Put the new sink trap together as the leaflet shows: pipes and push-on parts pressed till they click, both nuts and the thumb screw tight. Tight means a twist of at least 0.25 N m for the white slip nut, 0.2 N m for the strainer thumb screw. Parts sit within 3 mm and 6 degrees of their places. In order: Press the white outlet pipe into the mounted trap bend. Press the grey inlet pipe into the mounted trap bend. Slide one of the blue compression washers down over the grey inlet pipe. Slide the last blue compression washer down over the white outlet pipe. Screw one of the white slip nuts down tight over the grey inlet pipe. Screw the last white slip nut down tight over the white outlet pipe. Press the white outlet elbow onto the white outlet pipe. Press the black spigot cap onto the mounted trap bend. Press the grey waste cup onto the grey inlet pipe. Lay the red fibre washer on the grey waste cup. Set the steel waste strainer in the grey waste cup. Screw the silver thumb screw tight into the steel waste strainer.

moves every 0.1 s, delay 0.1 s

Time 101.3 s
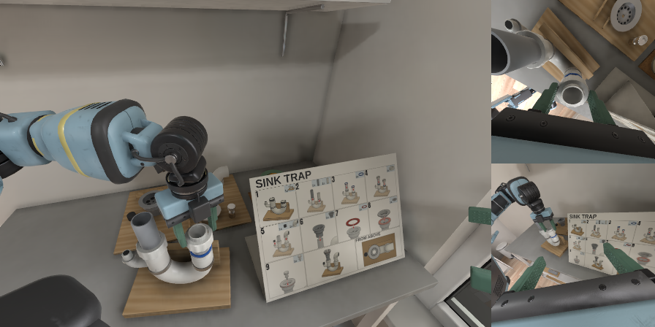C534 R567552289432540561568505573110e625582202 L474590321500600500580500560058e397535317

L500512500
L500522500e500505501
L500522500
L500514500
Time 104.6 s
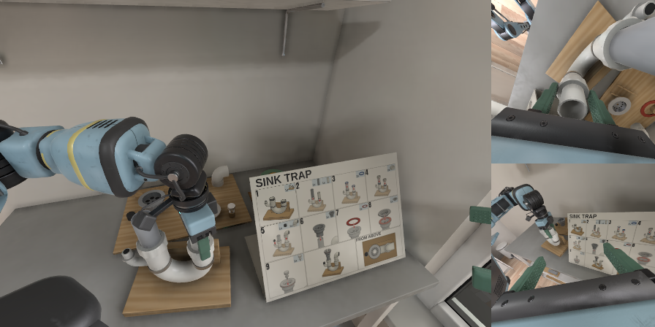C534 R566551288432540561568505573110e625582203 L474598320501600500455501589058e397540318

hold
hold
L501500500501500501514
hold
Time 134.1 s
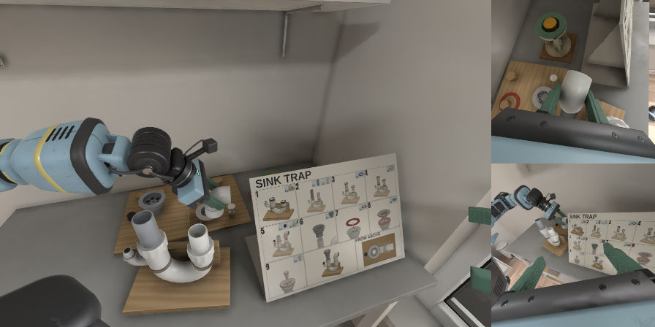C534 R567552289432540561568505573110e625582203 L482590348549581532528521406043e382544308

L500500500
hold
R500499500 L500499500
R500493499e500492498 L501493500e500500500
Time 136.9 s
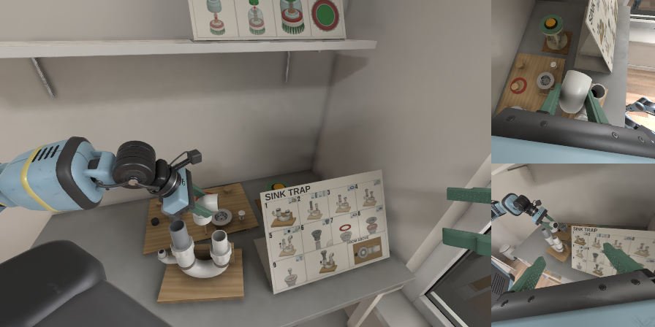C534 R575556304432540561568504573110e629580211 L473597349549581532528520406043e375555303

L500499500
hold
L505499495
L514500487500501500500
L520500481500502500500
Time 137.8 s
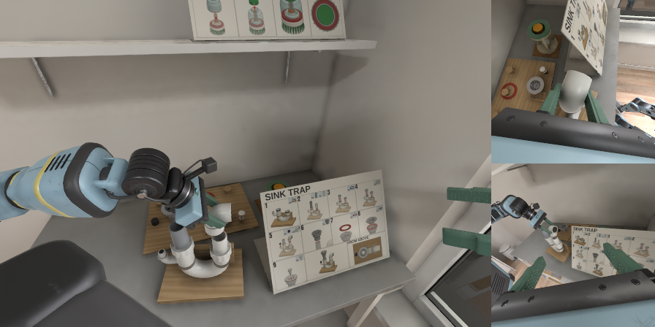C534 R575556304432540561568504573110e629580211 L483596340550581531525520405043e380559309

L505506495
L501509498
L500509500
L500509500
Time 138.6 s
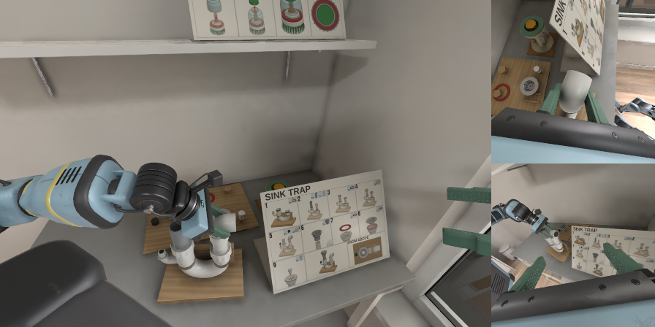C534 R575556304432540561568504573110e629580211 L485603338550581530524520405043e382562310

hold
L500507500
L500514500
L500515500499500500500
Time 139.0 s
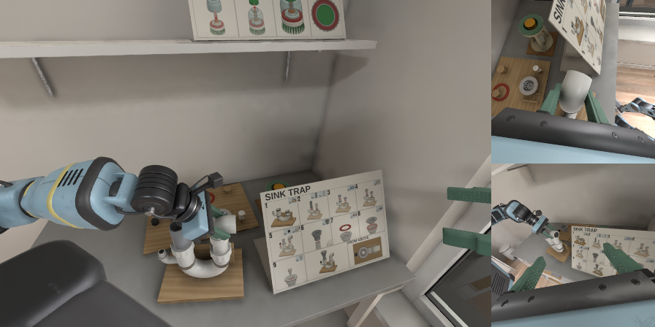C534 R575556304432540561568504573110e629580211 L485605338550581530524520405043e382563310

L500514501499500501500
L500515500498500503500
L500519501
L500520501
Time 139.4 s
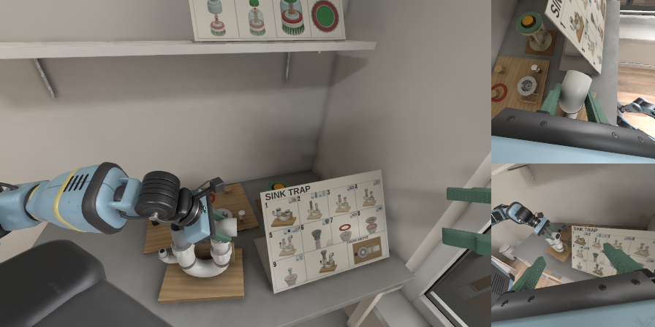C533 R575556305432540561568504573110e629580212 L486607339550581531524521405043e383564311

L500518501
L499512501498499503500
L499506500498499502500
L499505500
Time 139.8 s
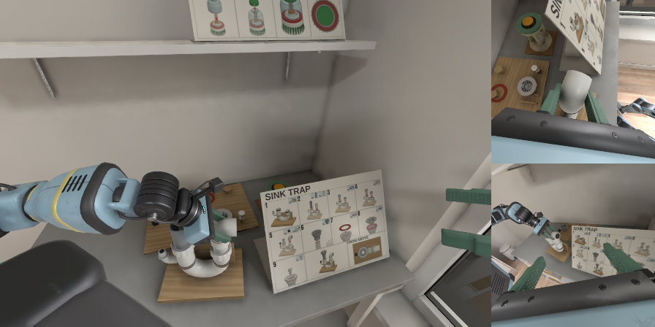C534 R575557305432540561568505573110e629581212 L486607338551581531524521405043e382564310

hold
hold
hold
L499500500499499501500
L499496500499499500500
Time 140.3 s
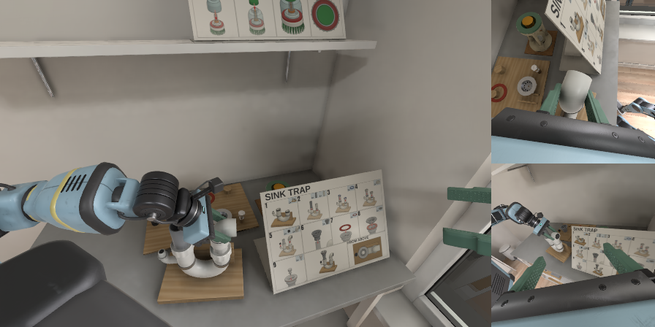C534 R574556304432540561568504573110e629580212 L486607338551581530524521405043e382564310

hold
L500495500
hold
hold
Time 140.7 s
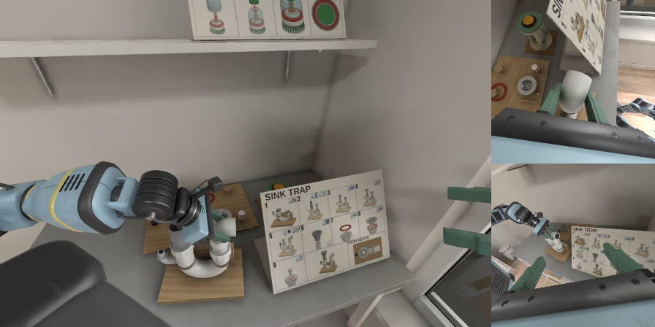C534 R574556304432540561568504573110e629580211 L485606338550581530524520405043e382564309

hold
L500501500e500495501
L499502500500500500519e500497500
L499502500e499499499
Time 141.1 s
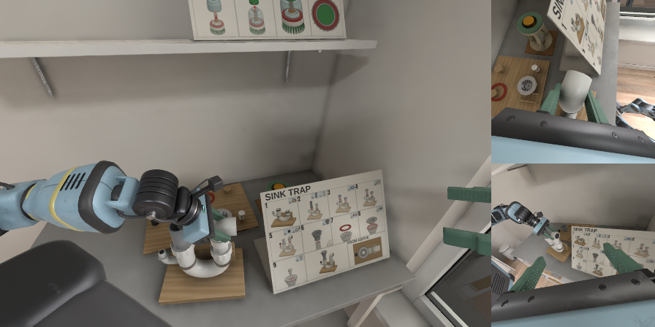C534 R575556304432540561568504573110e629580211 L486606338550581530525520405043e382563310

L499502499
hold
hold
hold
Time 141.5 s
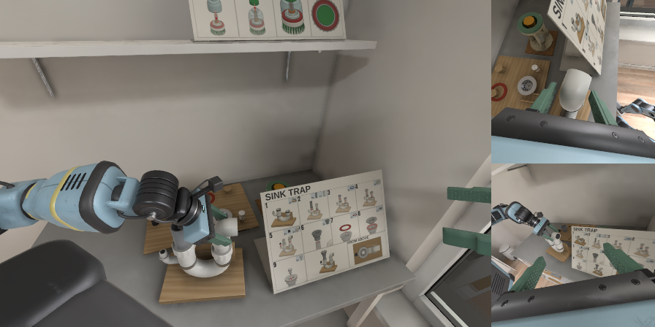C534 R575556304432540561568504573110e629580211 L486607338551581530525520405062e382563310

hold
L493486496
L485473494
L479468504500499499500
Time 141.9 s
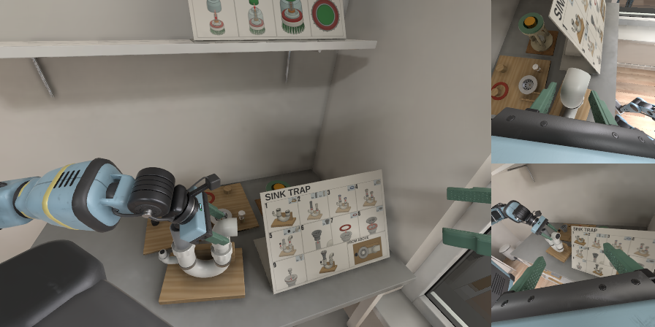C534 R575556304432540561568504573110e629580211 L483603337551581530525520405062e381561309

L476473518499498497500
L473483532499497496500
L471494540499497495486
L468503542499497495500
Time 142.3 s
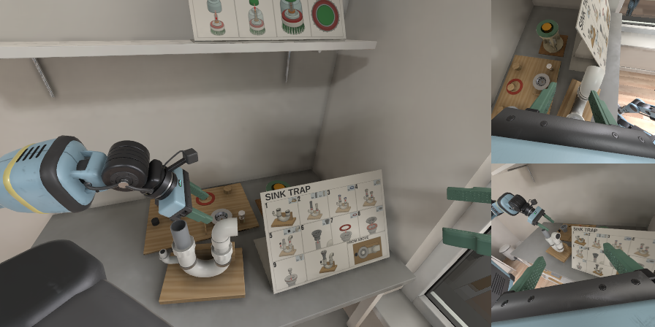C534 R575556304432540561568504573110e629580212 L472593346553579531529518406062e373553301

L466508540499496495500
L464512538499496494500
L462514535499496494500
L460517531499496495500
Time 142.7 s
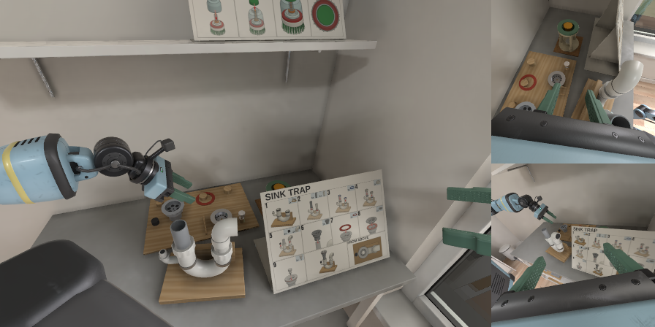C534 R575556304432540561568504573110e629580211 L457597363558574533535514407048e369548294

L459521527500496495500
L459523524500497495500
L458525521500497495500
L459527516500496495500
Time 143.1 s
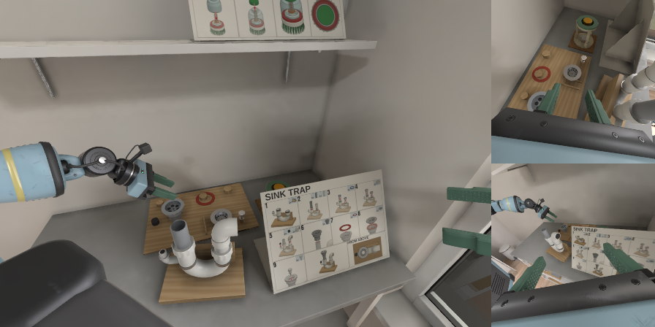C534 R575556304432540561568504573110e629580211 L439606375562570536541510409048e367547292

L459529513500496495500
L458531509500497495500
L459532506500497495500
L461534504500496495500
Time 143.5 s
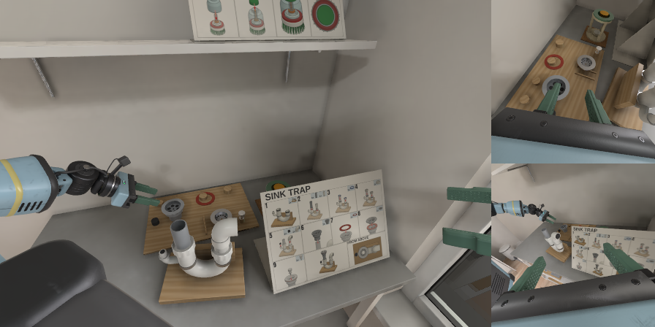C534 R575556304432540561568504573110e629580211 L420619380565565539546507412048e367548292

L463536502500496495500
L467537500500496495500
L472537499500496495500
L483534500501497494500
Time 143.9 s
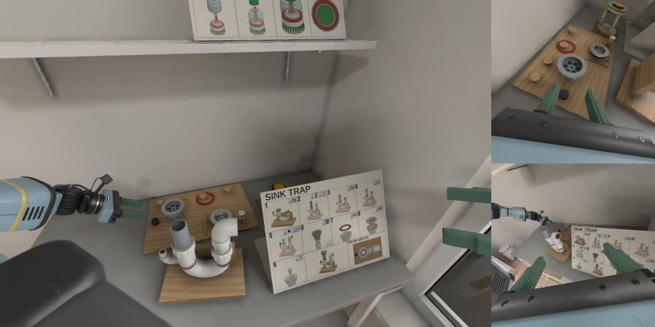C534 R575556304432540561568504573110e629580211 L405634380567560543552503414048e369554295

L492528501501497495500
L498516501
L500505501500499499500
hold
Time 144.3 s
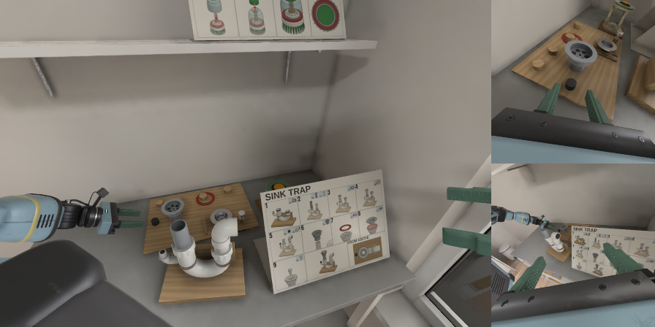C534 R575556304432540561568504573110e629580211 L401644381569556545555500416048e373562299

hold
L508510507
L516519513e515516515
L520521514
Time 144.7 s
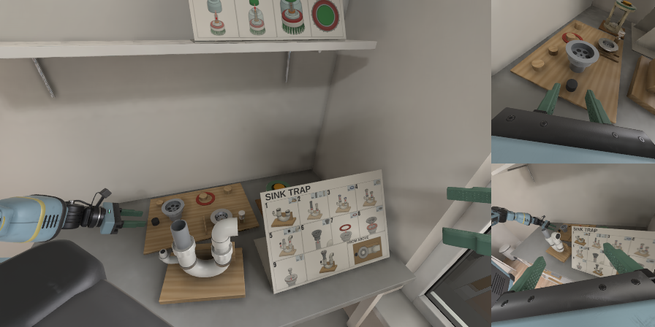C534 R575556304432540561568504573110e629580212 L403647383570555545555500416048e374564300

L516515512
L512513506
L507508504
L503504503
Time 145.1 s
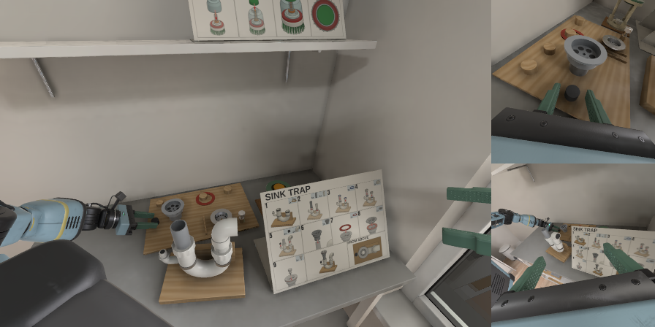C534 R575556304432540561568504573110e629580212 L410654387570555545555500416048e380571306

hold
hold
L500499500500500500460
L500500500500500500460
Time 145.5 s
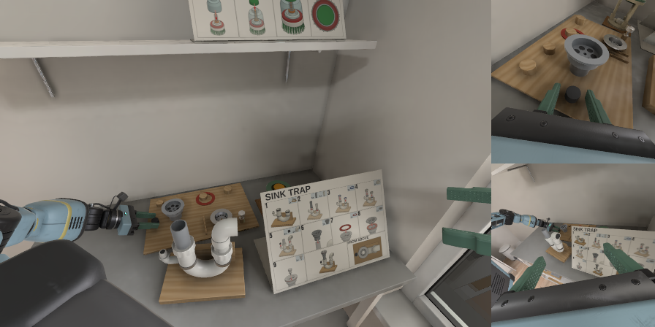C534 R575556304432540561568504573110e629580211 L410654387570556545555500416048e381572306

L500500500500500500460
L500500500500500500472
hold
hold
L501486498500504500500
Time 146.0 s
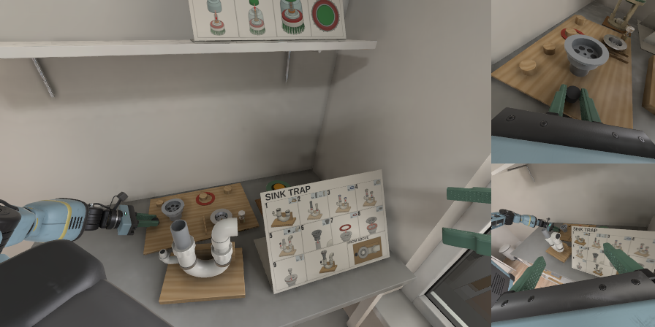C534 R575556304432540561568504573110e629580212 L410654387570556545555500416026e381572306

L502472495500508500500
L504465486500513500500
L507464477500516500500
L509465471500517500500
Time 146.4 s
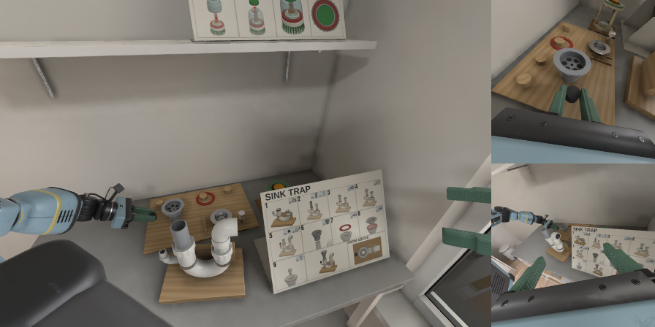C534 R575556304432540561568504573110e629580212 L412643383575556535542500409026e378566304

L511467467500518500500
L512470464500518499500
L513473462499518499500
L514475460499518500500
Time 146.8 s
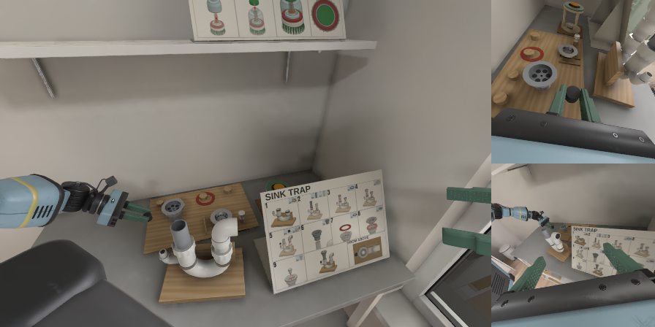C534 R575556305432540561568504573110e629580212 L416629369582556515518501402026e371556298

L515477460500518500500
L516480459500518499500
L517482458500518499500
L518486460500518500500
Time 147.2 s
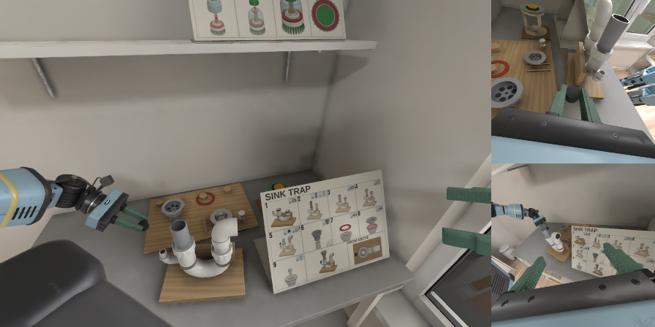C534 R575556305432540561568504573110e629580212 L423619351583556493491500400026e367550291

L518491464499518500500
L517498472499518499500
L515504480500517499500
L508504490500510500500
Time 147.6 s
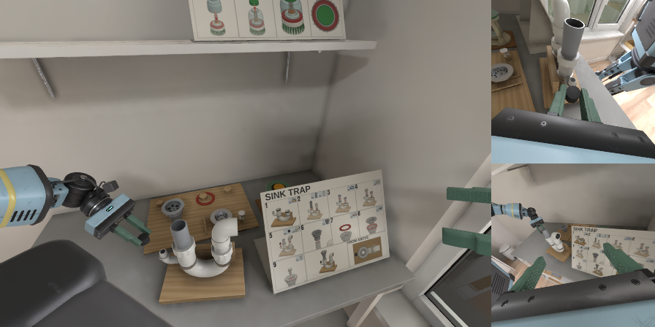C534 R575556305432540561568504573110e629580212 L431617337578556471465500406026e366548289

L502501497500504500500
L500500499
hold
hold
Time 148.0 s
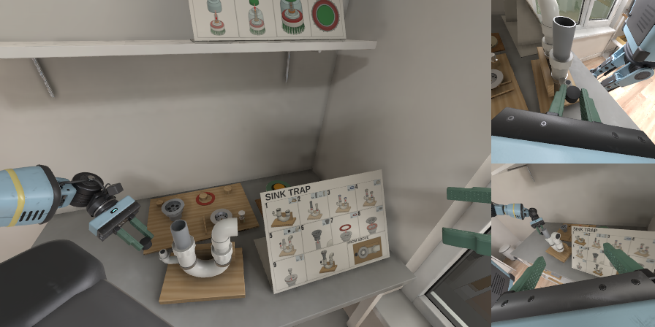C534 R575556305432540561568504573110e629580212 L432617335576556466459500409026e367550291

hold
L512501498
L523503496
L525503496
L520502498
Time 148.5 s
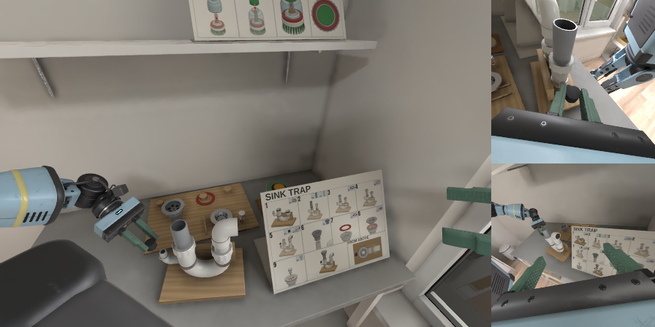C534 R575556305432540561568504573110e629580212 L437618334576556466459500409026e368550292

L511503499
L504505499
L500507500
L500508500
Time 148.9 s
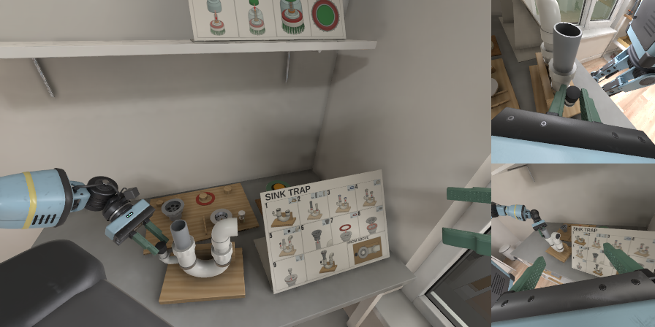C534 R575556304432540561568504573110e629580212 L443620334576556466459500409026e369552294

L500508500
L500508500
hold
hold
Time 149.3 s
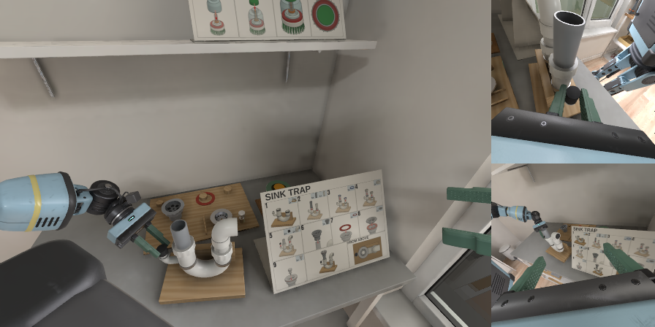C534 R575556304432540561568504573110e629580212 L443623334576556466459500409026e369553295

hold
L500509500501500502500
L500517500501500503500
L500518500501500503500
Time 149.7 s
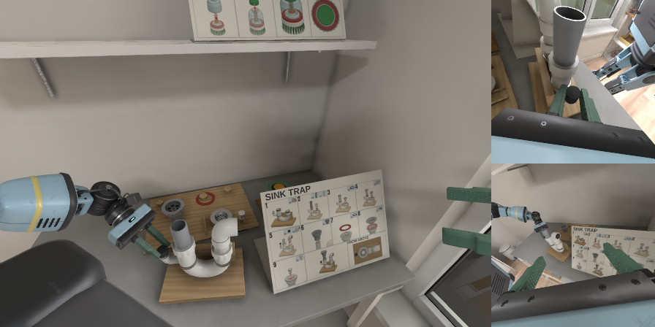C534 R575556305432540561568504573110e629580212 L443625334575557467459500409026e370553295

L500522500502499505500
L500522500
L500519500501500504500
L500512500500500502500
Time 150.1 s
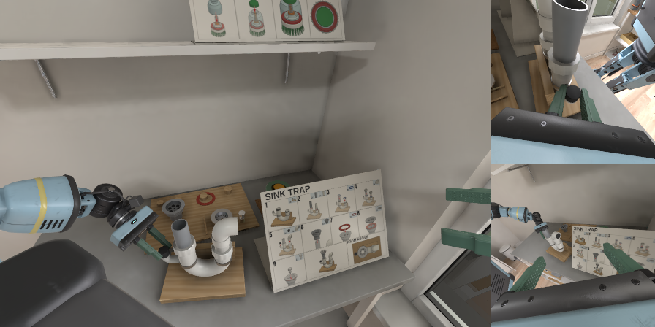C533 R575557305432540561568504573110e629581213 L443627335575557467460501408026e370554297

L500506500500500501500
L500504500500500501500
hold
hold
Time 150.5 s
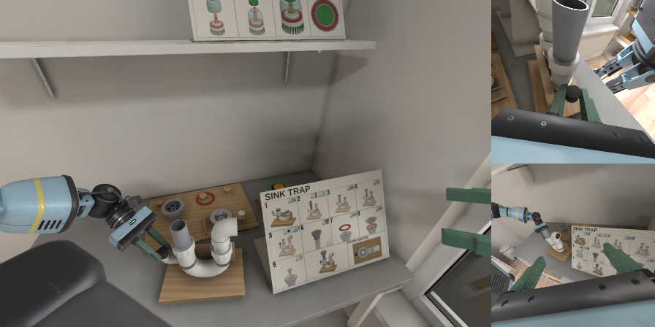C534 R575557304432540561568504573110e629580212 L443626334575557467459501409025e370554296

hold
L500500501499500500500
L500496501499500499500
L500495500
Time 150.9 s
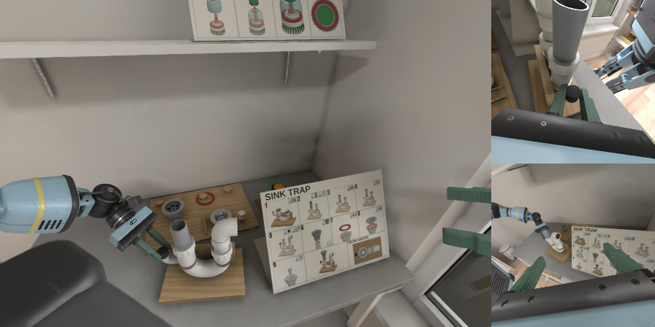C534 R575556304432540561568504573110e629580212 L443626334575557467459500409026e370554296

hold
hold
L500498500
hold
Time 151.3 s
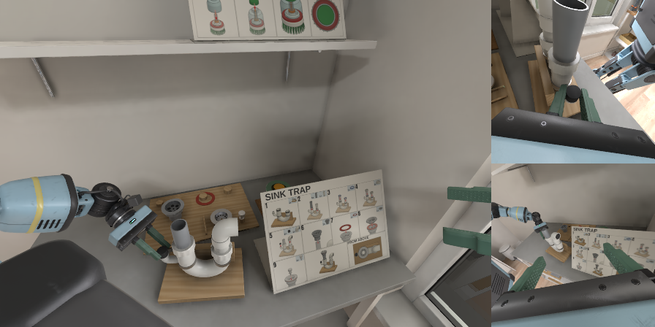C534 R575556304432540561568504573110e629580211 L443625334575557467459500409025e369553295

L500499500
L500501500
L500502500499500498510
hold
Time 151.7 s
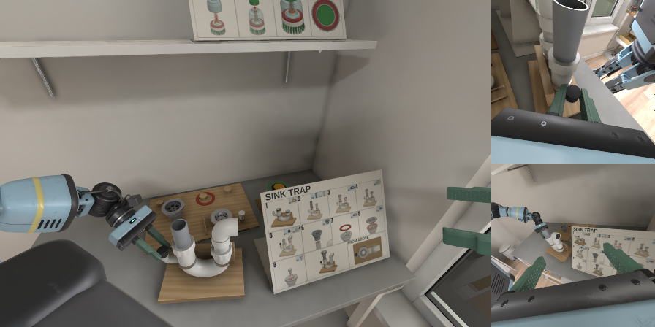C534 R575556304432540561568504573110e629580211 L443626334575557467459500409025e370554296

hold
hold
hold
hold
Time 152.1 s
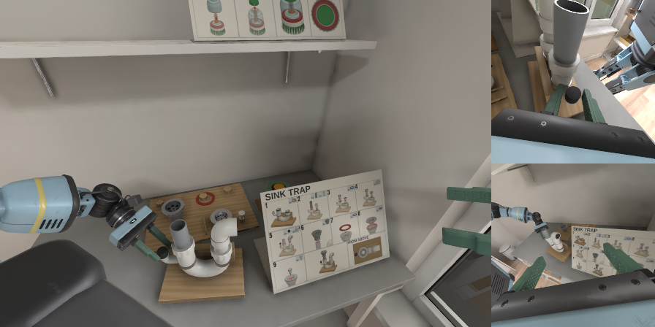C534 R575556305432540561568504573110e629580212 L443626334576556466459500409035e370554296

hold
L490490505500498500500
L480481513500496500500
L474482526500490500500
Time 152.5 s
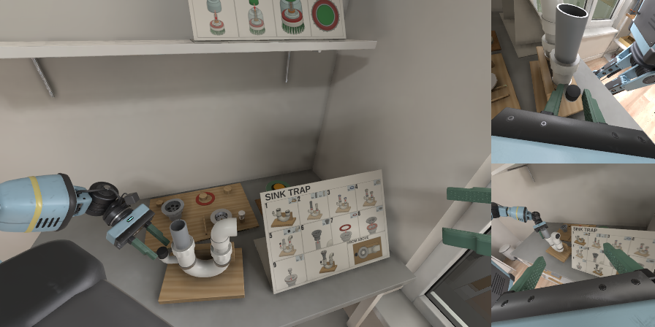C534 R575556304432540561568504573110e629580211 L440623335577556468461500408035e369553295

L474489538500485500500
L476497546500482500500
L478502549500481500540
L480507550500481500540
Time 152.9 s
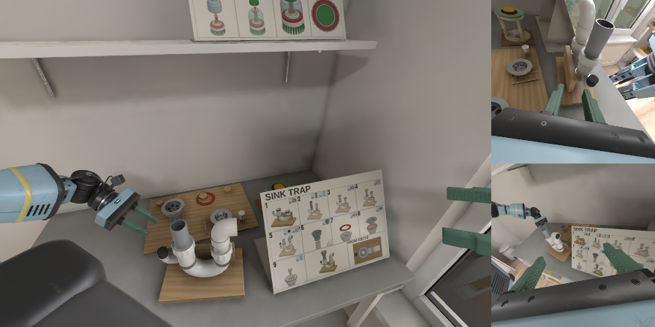C534 R575556304432540561568504573110e629580212 L429619352582555486483500402035e369551294

L482510551500481501540
L484513550500481501540
L486515550500481500538e514514517
L490519547500481500500e516514519
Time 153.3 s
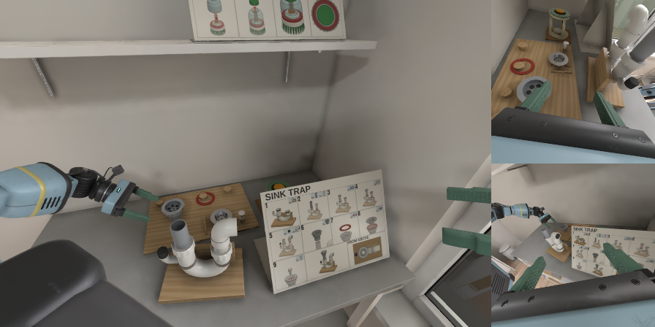C534 R575556304432540561568504573110e629580211 L421623374583555509511500401089e372557300

L494522544501481500500
L499524533500481500500
L503523522500482501500
L503513511500489501500
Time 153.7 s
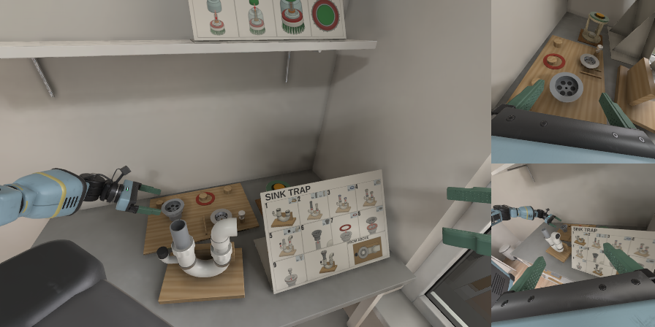C534 R575556304432540561568504573110e629580211 L419632390577555532538499408105e379563306

hold
L500501500
hold
L502502500
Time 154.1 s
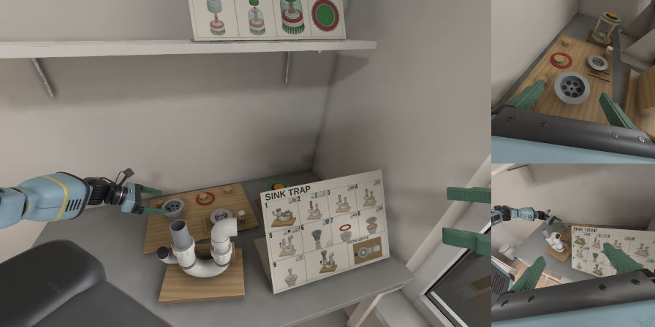C534 R575556304432540561568504573110e629580211 L419634392575555536544500410105e379564306

L512511504
L521520508
L522522509
L518517509
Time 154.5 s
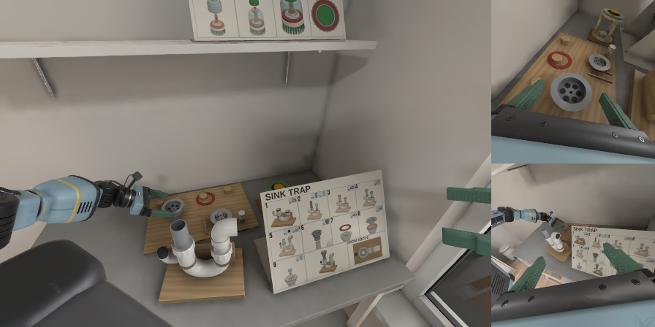C534 R575556304432540561568504573110e629580211 L425640394575555536544500410105e382568309

L513512506
L508508504
hold
L501501501
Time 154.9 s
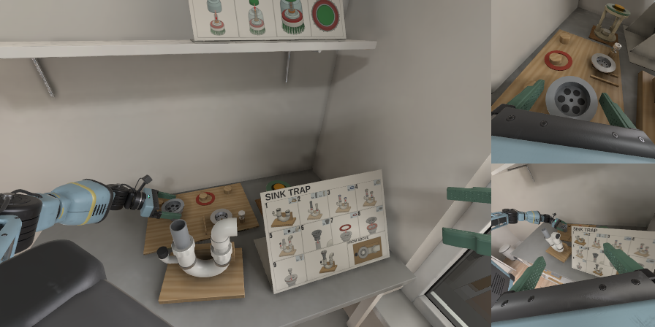C534 R575556304432540561568504573110e629580212 L430645397575555536544500410105e388572312

hold
L500500500501500500460
L500500500501500500460
L500500499500500500460
L500500500500500500460
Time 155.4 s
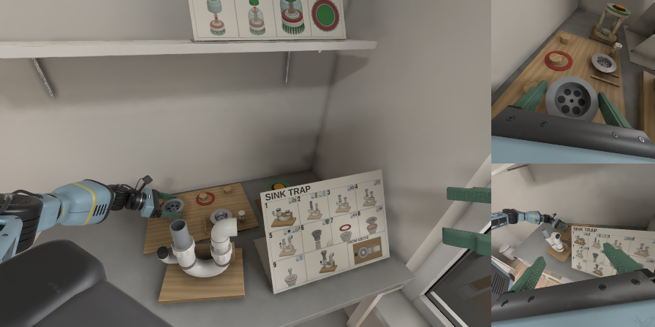C534 R575556304432540561568504573110e629580212 L430645397575555537544500410086e388573312

L500500500500500500490
L500500500500500500490
L500500500500500500490
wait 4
L500484500
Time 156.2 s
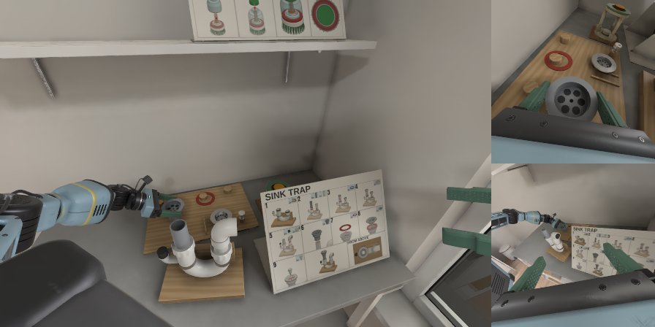C534 R575556304432540561568504573110e629580211 L430645397575555537544500410085e388573312

L500468499
L499456495500503500500
L500451489500507500500
L501450484500509500500
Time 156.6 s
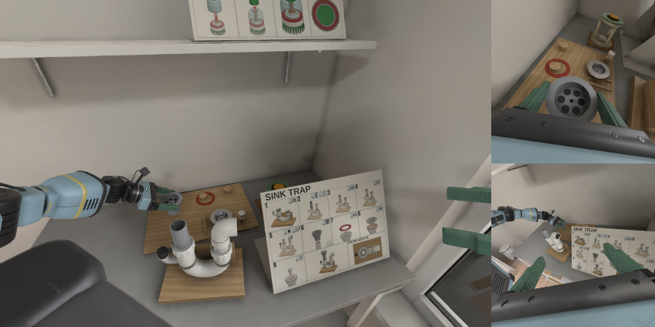C534 R575556304432540561568504573110e629580211 L430634396575555536542501409085e383566310

L502451479499509500500
L502453474499509499500
L502454471500510499500
L502456469500510500500
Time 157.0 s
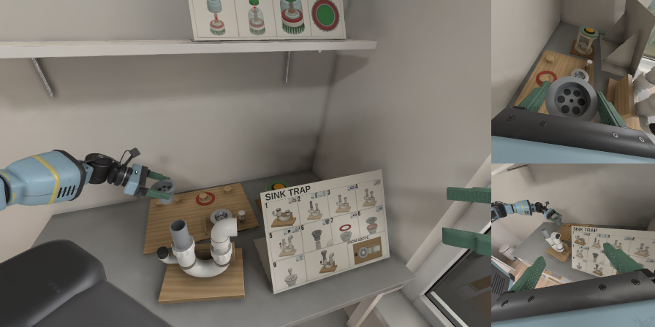C534 R575556304432540561568504573110e629580211 L431612387579555525530500405085e374556302

L503458468500509500500
L505460466500509499500
L506462463500509499500
L507465461500509500500e488495477
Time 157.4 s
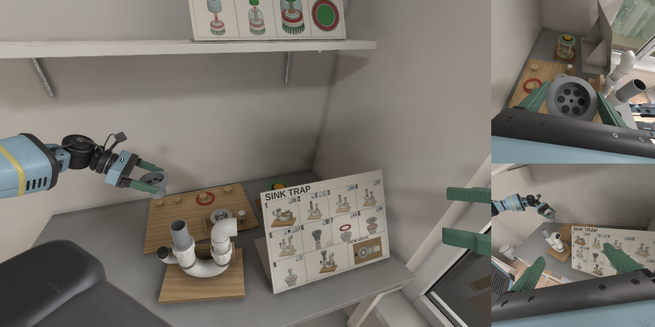C534 R575556304432540561568504573110e629580211 L432594373582555514517500401085e368549292

L509472461500509500500e491496480
L512485466500509499500e494498486
L513498473499509499500e498499495
L508502486
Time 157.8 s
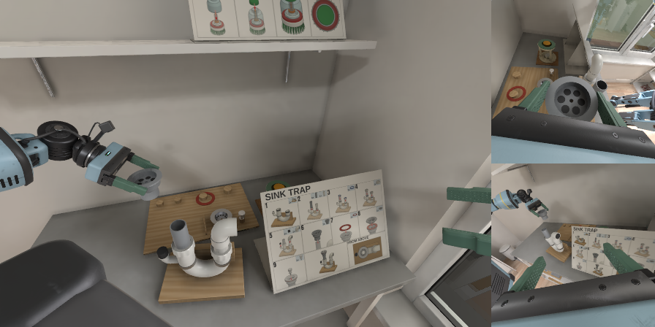C534 R575556304432540561568504573110e629580212 L436582357583555504504501400085e363547283

L503501496500502500500
hold
hold
L513501490
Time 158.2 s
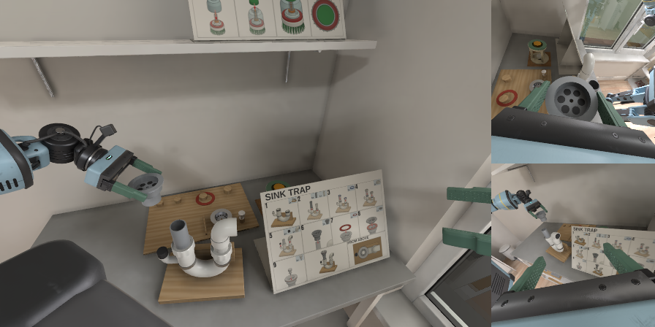C534 R575556304432540561568504573110e629580211 L439583353584555499499500400085e363547283

L526501479
L530501475
L528500476
L526501478
